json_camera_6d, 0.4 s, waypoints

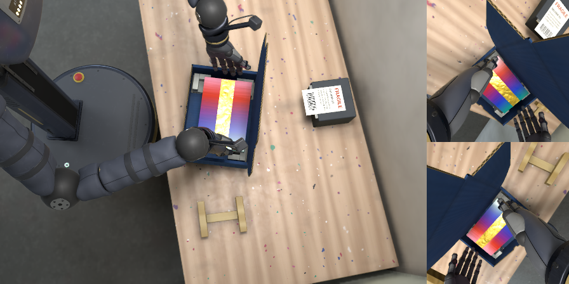R 27 -57 1143, 23 -70 67, 14 71 69, 30, tips 56 104 74, 27 143 97, 4 153 102, -18 145 98, -40 123 85. L 40 -149 1164, 1 95 31, -27 30 -91, 29, tips 55 -104 74, 27 -143 97, 4 -153 102, -18 -145 97, -40 -123 85. Base. Camera 1266, 1 -21 -98
{"right": {"position": [0.027, -0.057, 1.143], "rotation": [0.964, 0.059, -0.261, 0.144, 0.708, 0.691], "gripper": 0.030, "thumb": [0.056, 0.104, 0.074], "index": [0.027, 0.143, 0.097], "middle": [0.004, 0.153, 0.102], "ring": [-0.018, 0.145, 0.098], "little": [-0.040, 0.123, 0.085]}, "left": {"position": [0.040, -0.149, 1.164], "rotation": [0.963, 0.074, -0.261, -0.271, 0.303, -0.914], "gripper": 0.029, "thumb": [0.055, -0.104, 0.074], "index": [0.027, -0.143, 0.097], "middle": [0.004, -0.153, 0.102], "ring": [-0.018, -0.145, 0.097], "little": [-0.040, -0.123, 0.085]}, "base": [0.000, 0.000, 0.000]}

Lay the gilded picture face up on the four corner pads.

{"right": {"position": [0.029, -0.053, 1.175], "rotation": [0.965, 0.056, -0.257, 0.142, 0.714, 0.686], "gripper": 0.030, "thumb": [0.056, 0.104, 0.074], "index": [0.027, 0.143, 0.096], "middle": [0.004, 0.153, 0.102], "ring": [-0.017, 0.144, 0.098], "little": [-0.040, 0.122, 0.086]}, "left": {"position": [0.039, -0.140, 1.194], "rotation": [0.961, 0.086, -0.264, -0.277, 0.308, -0.910], "gripper": 0.029, "thumb": [0.055, -0.104, 0.074], "index": [0.027, -0.143, 0.097], "middle": [0.004, -0.152, 0.103], "ring": [-0.018, -0.145, 0.097], "little": [-0.040, -0.123, 0.085]}, "base": [0.000, 0.000, 0.000]}
